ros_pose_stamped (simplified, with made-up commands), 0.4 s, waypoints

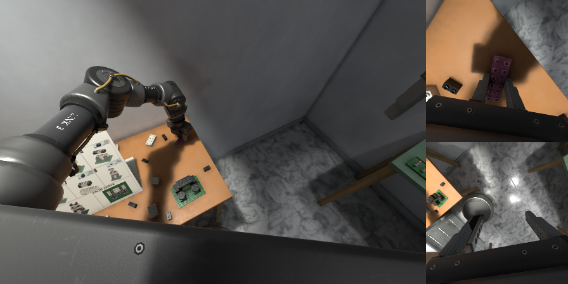R 371 -351 521, 0 0 -100, 18 -98 0, 110. L 603 217 27, 0 0 -100, -40 -92 0, 31. Camera 121 7 738, 55 6 -83, 10 -99 0
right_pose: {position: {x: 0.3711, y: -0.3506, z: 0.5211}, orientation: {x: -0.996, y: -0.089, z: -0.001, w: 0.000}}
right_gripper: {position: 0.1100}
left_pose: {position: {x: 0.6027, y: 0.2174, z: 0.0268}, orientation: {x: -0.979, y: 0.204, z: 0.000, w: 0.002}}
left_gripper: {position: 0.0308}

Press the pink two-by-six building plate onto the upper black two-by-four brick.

right_pose: {position: {x: 0.3706, y: -0.3504, z: 0.5213}, orientation: {x: -0.996, y: -0.088, z: -0.002, w: 0.000}}
left_pose: {position: {x: 0.4652, y: 0.1802, z: 0.0883}, orientation: {x: -0.941, y: 0.337, z: 0.001, w: 0.000}}
left_gripper: {position: 0.0005}
